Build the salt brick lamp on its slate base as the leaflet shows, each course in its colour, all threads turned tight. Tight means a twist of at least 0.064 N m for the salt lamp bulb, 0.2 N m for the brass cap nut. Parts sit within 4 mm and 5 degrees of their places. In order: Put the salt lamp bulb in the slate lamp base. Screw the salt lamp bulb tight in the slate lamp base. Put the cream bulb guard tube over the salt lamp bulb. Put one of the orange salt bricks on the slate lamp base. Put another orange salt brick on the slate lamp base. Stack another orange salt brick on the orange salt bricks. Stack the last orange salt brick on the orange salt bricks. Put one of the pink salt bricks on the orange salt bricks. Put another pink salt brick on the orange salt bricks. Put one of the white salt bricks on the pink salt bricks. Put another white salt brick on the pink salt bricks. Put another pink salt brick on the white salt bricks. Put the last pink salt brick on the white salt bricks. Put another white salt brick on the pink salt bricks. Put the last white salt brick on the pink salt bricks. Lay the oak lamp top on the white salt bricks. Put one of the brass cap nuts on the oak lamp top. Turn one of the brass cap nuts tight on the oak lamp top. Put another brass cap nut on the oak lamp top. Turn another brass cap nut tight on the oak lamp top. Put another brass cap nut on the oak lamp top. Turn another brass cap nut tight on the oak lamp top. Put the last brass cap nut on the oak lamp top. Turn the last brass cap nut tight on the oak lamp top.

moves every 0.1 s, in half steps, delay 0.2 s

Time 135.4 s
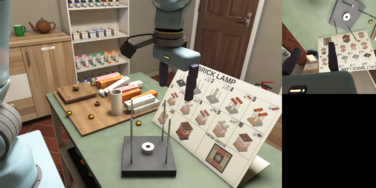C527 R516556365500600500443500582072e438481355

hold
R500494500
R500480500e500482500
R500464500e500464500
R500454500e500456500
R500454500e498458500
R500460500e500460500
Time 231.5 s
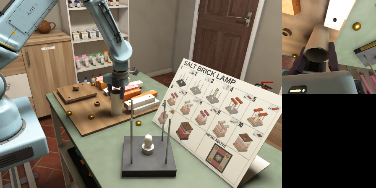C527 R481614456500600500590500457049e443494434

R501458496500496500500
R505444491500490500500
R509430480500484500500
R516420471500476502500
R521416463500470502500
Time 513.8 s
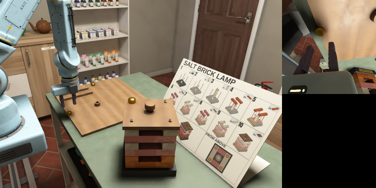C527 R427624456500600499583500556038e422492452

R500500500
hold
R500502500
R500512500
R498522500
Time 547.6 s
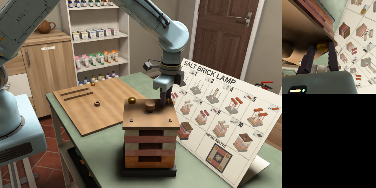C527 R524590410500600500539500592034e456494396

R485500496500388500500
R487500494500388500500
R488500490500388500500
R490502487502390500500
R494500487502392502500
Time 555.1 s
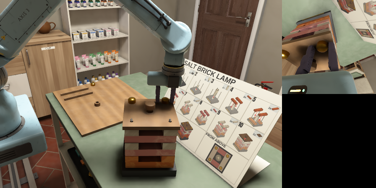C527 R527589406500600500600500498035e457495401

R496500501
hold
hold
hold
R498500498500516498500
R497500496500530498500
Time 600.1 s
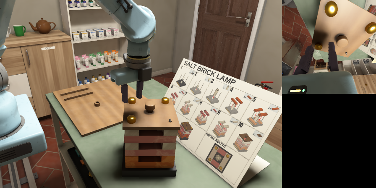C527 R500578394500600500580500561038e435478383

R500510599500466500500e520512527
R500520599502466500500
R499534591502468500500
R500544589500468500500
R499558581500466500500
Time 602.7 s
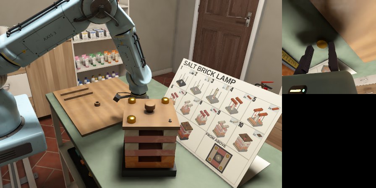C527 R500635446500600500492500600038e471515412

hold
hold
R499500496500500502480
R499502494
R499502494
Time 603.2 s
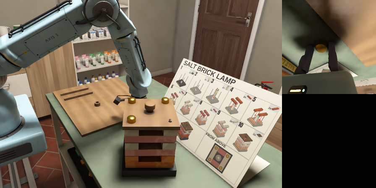C527 R500638446500600500492500600038e471517413

R499500496
hold
hold
R500500500500500500490
hold
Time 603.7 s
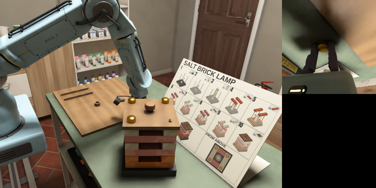C527 R500638445500600500492500600025e472517412

hold
hold
R500486500500498500500
R500470500500494500500
R500448498500484498500
R500428498500470500500
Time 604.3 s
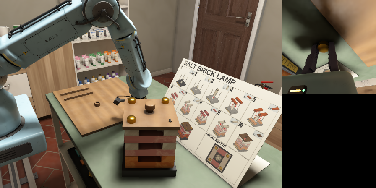C527 R500637445499600500491500600025e471516412

R501410496500452500500
R503402490500440500500e471450441
R504398483500434500500
R507398475500432502500
R511404464500430502500
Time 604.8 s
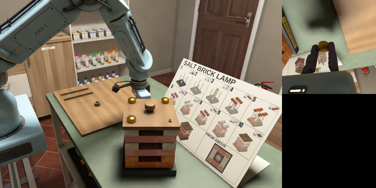C527 R500616444500600500458500591025e464504402

R513410450500428502500
R517420437500430500500
R520432426500430500500
R523444418500430502500e474490429
R526452410500430502500e477496426
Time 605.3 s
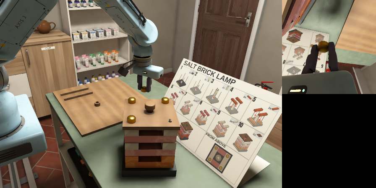C527 R504590432500600500411500545025e454492385

R527462405500430500500
R527470403500430500500
R526480401500430502500
R526488401500430502500
R524506412500434500500
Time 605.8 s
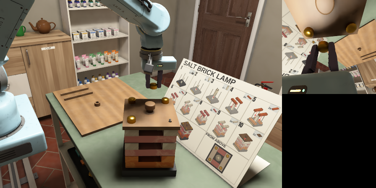C527 R510577407500600500402500481025e448491367

R522522426502438500500e505532447
R515530449500450500500e508532458
R508528471500466500500
R503518490500482500500
R502506498
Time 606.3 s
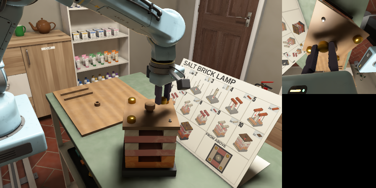C527 R516580385500600500429500430025e447498352

hold
hold
hold
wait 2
R507504489
R515508478
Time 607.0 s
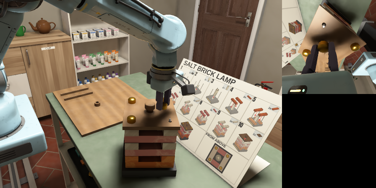C527 R517582383500600500435500424025e448499351

R522514471
R522516471500498498500
R515514478
R508510489
R504504497
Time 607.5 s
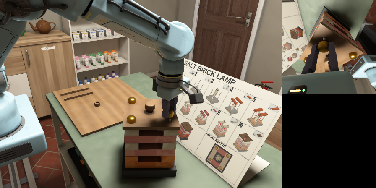C527 R521586377500600500435500424025e450503349

hold
hold
R500500500
R500504500
R500508500
R498510500
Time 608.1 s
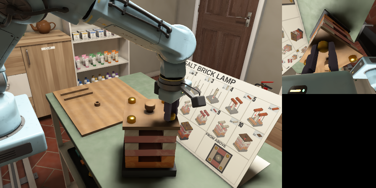C527 R522587376500600500435500424025e451504348

R498508500
R500508500
R502508500
R500508500
R502500500
hold
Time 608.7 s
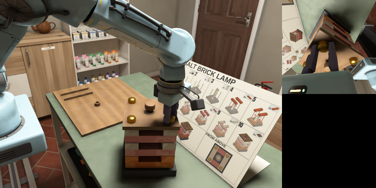C527 R522588376500600500435500424025e451505348

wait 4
R500502500500514500500
R498504502500532500500
R495504505500562500500e500472542
R495504507500588500500e498462559
R495504509498600500500
R497504508498602500500
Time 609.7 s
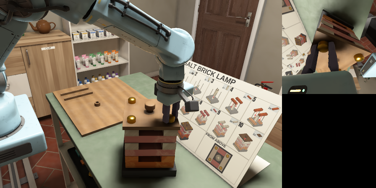C527 R521589377500600501418501443025e451501352

R499504508500604500500
R501504510500608502500
R503504508500610502500
R505504507498610500500e506494531
R507504505498610502500e508496531
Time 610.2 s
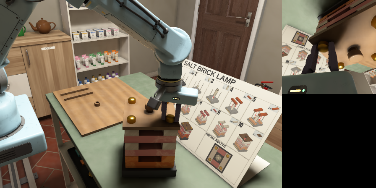C527 R521589380501600501407500536025e451496363

R509502505500612502500
R508502503500614500500
R510502501500614500500
R510502497500614502500
R509502495500614502500e510504529
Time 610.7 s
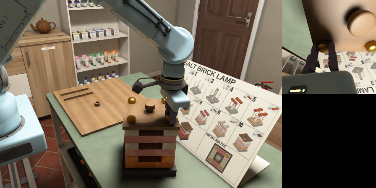C527 R523589382501600500484500599025e453494373

R509502493500616500500e510504525
R507502491500614500500
R505502489500614500500
R502502488500614500500
R500502488500612502500
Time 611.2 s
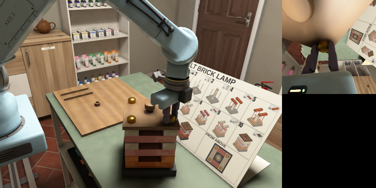C527 R526589381500600500580500560025e456494382

R498500486500614502500
R496498486500614500500
R494498489500612500500e502500526
R492496489500612500500
R491494491500612500500
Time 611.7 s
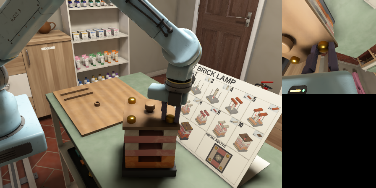C527 R526589377500600500591500458025e457495391

R489494493500614500500
R489492495500614500500
R492492497500592500500
R495492497500546500500
hold
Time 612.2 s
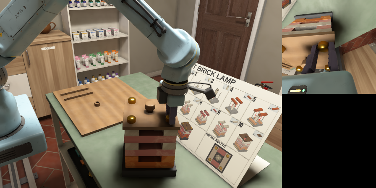C527 R524589376500600500506500400025e458496401

hold
R501494494500488500510
R505498491500472500508e499496476
R509500495502436500500
R512504502502402500500
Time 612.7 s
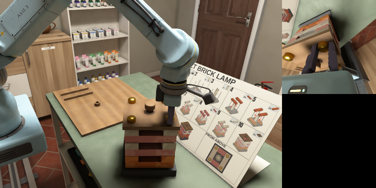C527 R523589376500600500488500401026e458496403

R513502506500388500500
R513500508500386498500
R512500512500386500500
R508500513500388500500
R504500516500388500500
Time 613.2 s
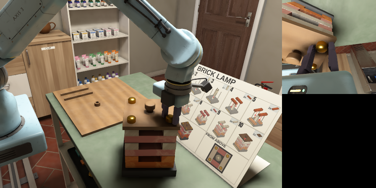C527 R527589376500600500575500434033e458496392

R500500514500388500500e495498466
R498500516500388500500e495498464
R496500515500386500500
R492500513500386500500
R488500512500386500500
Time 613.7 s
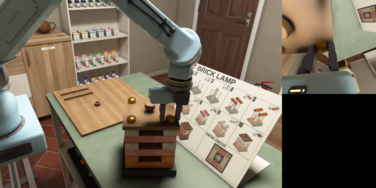C527 R527589380500600500597500525033e457495385

R485500508500388500500
R485500506500388500500
R486500502500388500500e491500463
R486500498500388500500e490502459
R485500496500390500500e491502463
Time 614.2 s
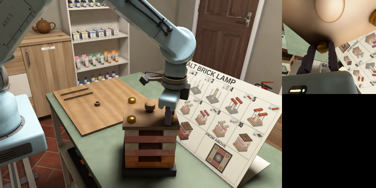C527 R524589382500600500523500597033e454494377

R485502494500392500500e491502465
R489502492500392500500e493504463
R490500489500394500500
R494500487500394500500
R496500486500396500500
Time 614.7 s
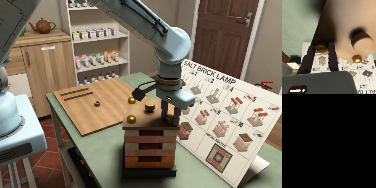C527 R521589381500600500427500568033e452495367

R500500486500398502500
R502500486500398502500
R504500487502398500500e499520464
R507500489502402500500e500526458
R508502489500410500500e503526465
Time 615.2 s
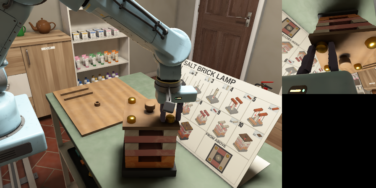C527 R520589377500600500403500475033e451498358

R505502493500448500500e503514481
R502500500500484500500
hold
R500500500
R500500500500504500467
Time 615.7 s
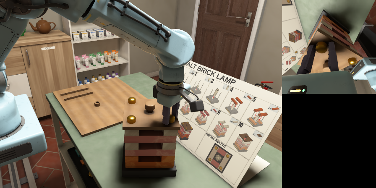C527 R521589375500600500436500424033e451502351

R501500504500516500500
R501500508500534500500
R495498505500564500500e499478535
R495498507500590500500
R495498509500602500500
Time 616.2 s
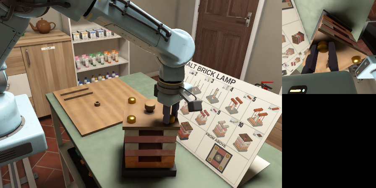C527 R521589376500600500426500433025e451501352

R497498508500604500500
R499498510498606500500
R501498510498606500500
R503498508500606500500
R505498507500608500500
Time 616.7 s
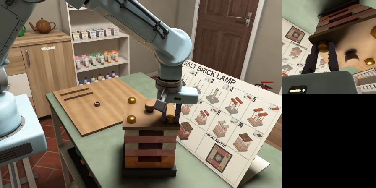C527 R521589379500600500402500519025e451496363

R507498505498610500500e506496531
R509498505498612500500
R510498501500612500500
R510498499500612500500
R510498497500614502500
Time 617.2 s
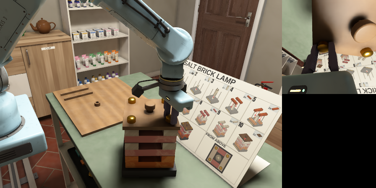C527 R523589382500600500476500597025e453494374

R509498495500614502500
R509498493500614500500
R507498489498614500500
R505498489500614502500e508504525
R502498488500612502500e507504523
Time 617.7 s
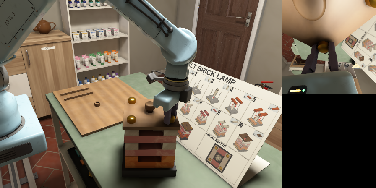C527 R526589381501600501567499575025e456494382

R500498486500612502500e506502529
R498498486498614502500e504502532
R496498486498614502500
R494498487500612502500
R492498489500612500500
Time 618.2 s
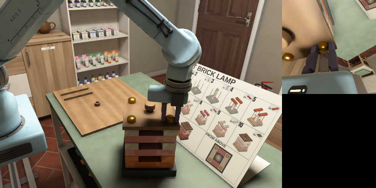C527 R527589378500600500597500476025e457495390

R491498491500614500500
R489498493500614502500
R489498495500610502500e501504534
R492498497500588500500
R495498497500542500500
